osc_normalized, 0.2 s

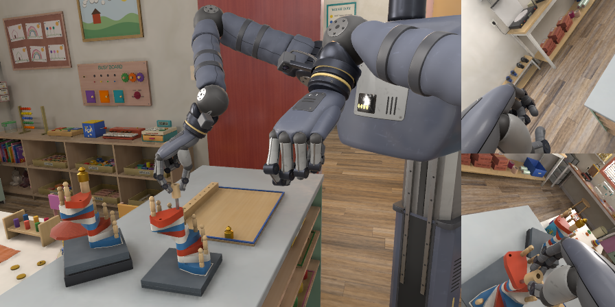R 477 -286 242, -2 -1 -100, 89 -46 -1, 13, tips 15 33 124, 23 61 125, 6 62 125, -10 43 56, -22 42 51. L 453 115 353, 0 0 -100, -98 -18 0, 9, tips 18 -30 106, 18 -64 107, 7 -44 74, -10 -40 66, -22 -39 59. Base. Camera 782 494 541, -49 -83 -26, -85 52 -5

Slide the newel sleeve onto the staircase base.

[0.002, 0.002, -0.043, 0.000, 0.000, 0.000, 1.00, 0.000, 0.000, 0.000, 0.000, 0.000, 0.000, 0.000, 0.000, 0.000, 0.000, 0.000, 0.000, 0.000, 0.000, 0.000, 0.000, 0.000, 0.000, 0.000, 0.000, 0.000, 0.80, 0.000, 0.000, 0.000, 0.000, 0.000, 0.000, 0.000, 0.000, 0.000, 0.000, 0.000, 0.000, 0.000, 0.000, 0.000, 0.000, 0.000, 0.000]
